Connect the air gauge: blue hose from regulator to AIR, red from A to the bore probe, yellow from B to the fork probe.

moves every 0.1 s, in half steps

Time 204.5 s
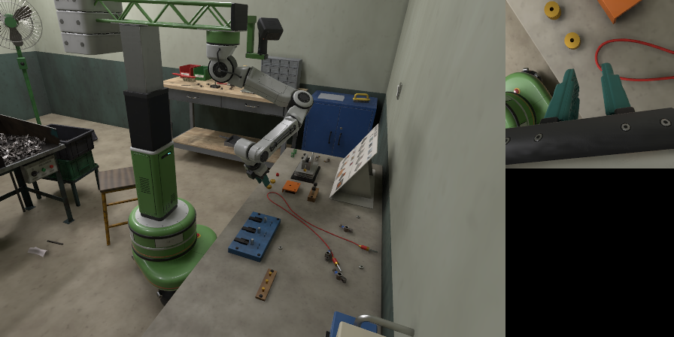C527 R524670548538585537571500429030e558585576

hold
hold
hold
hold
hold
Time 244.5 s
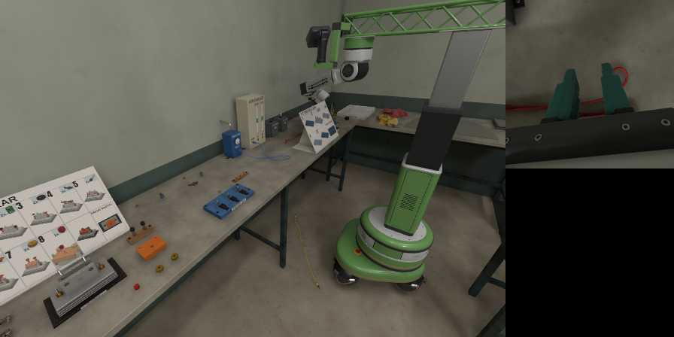C529 R617642724458585532560500580030e594565643

R477472469501472502500
R475466461500464500500
R470462457500460500500
R467462454498460501500
R467464452498460501500
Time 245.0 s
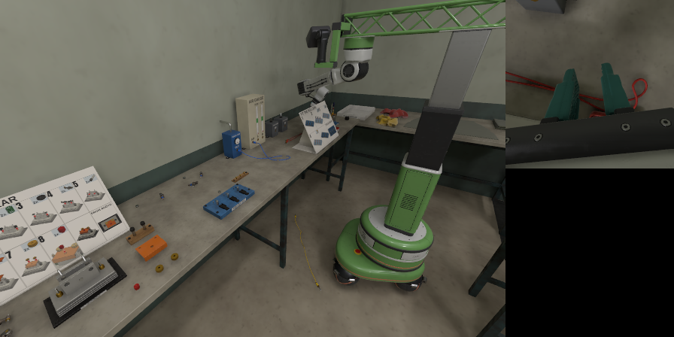C529 R609633714450585517531500595030e589563641

R464468449500460500500
R459478445500460500500e473494483
R455486440498458501500
R450496436498460501500
R443504431500460500500e459502465
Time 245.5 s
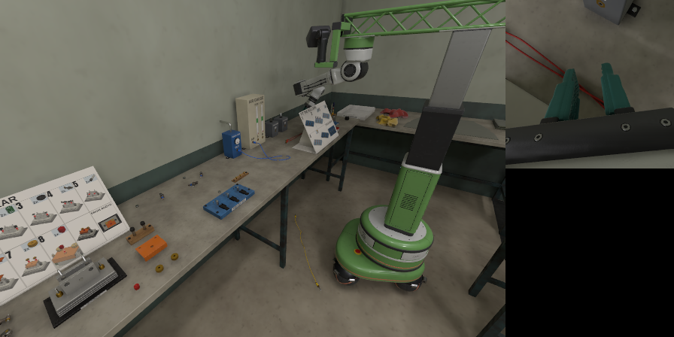C529 R597629698447585498495499600030e581563635

R437514425500460500500e452492462
R433520420498460501500e451486460
R431526417497460499500e451484456
R430528415499458498500e451486451
R432528416500458500500
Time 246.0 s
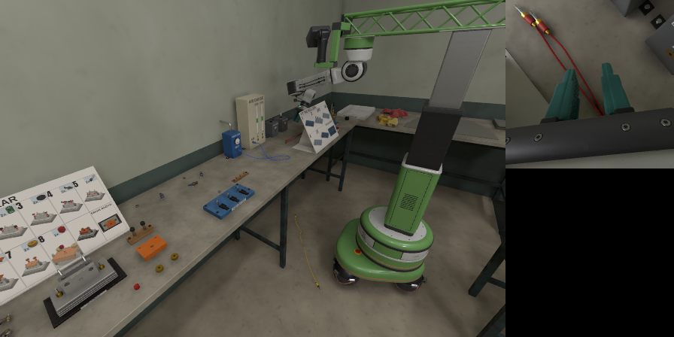C529 R580635677451585479460500592030e569560624

R436526419499460503500
R444524421497460504500e469504451
R450522423496460505500e473492462
R461518428494462506500e478486471
R470516432492462506500e484490479
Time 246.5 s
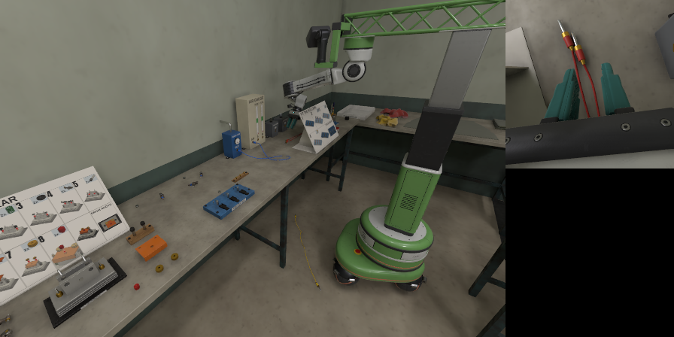C529 R567641657459582461431500572030e560561612

R479514436490462507500e490488490
R486518440490466507500e494496492
R490524451492476506500
R491530466495484503500
R494522480
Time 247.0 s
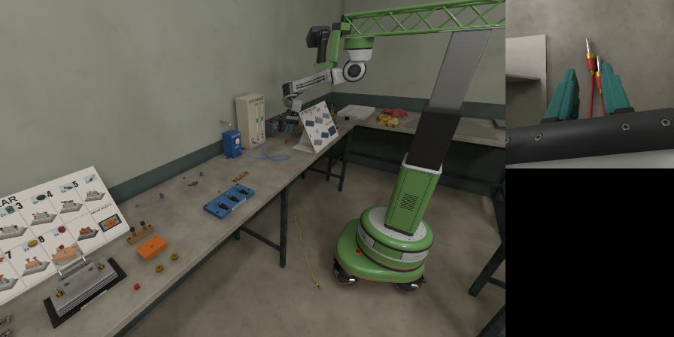C529 R563647645466577447416500554030e559562608

hold
hold
hold
R491510487500500500491
R481524469
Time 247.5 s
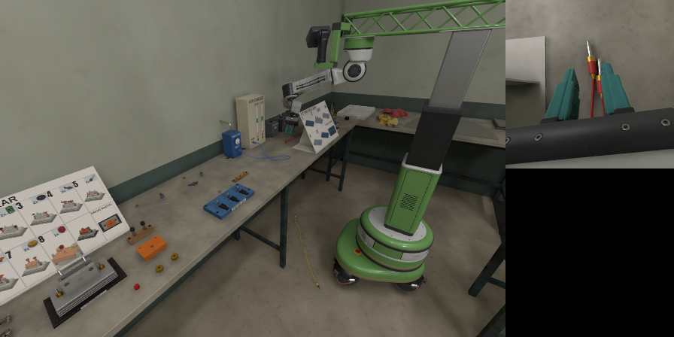C529 R562649643466577446416500554030e559563607

R473536453
R468540449
R473538458
R482534471
R491530482
